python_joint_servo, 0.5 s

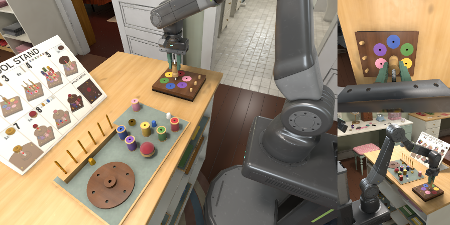R joints 9 34 83 -1 64 -101, 531 -151 100, 0 0 -100, 100 5 0, 26. Torso joints 417. Base. Camera 225 498 541, 34 -62 -71, -90 -42 -6
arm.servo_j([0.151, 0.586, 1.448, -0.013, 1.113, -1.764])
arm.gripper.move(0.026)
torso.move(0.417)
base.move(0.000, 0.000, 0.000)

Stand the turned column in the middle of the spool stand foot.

arm.servo_j([0.151, 0.606, 1.466, -0.013, 1.075, -1.764])
arm.gripper.move(0.016)
